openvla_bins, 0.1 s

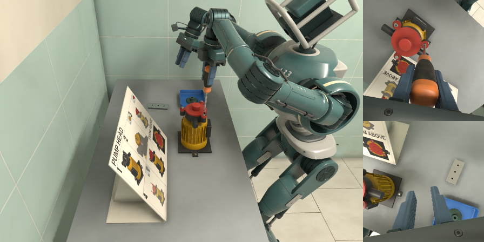R -6 -250 1230, -38 86 35, -53 -51 68, 24. L 92 -148 996, -10 81 58, 42 56 -71, 29. Base. Camera 808, 3 -80 -59

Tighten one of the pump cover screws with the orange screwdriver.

128 128 128 128 128 128 57 128 128 128 127 165 156 0 128 128 128
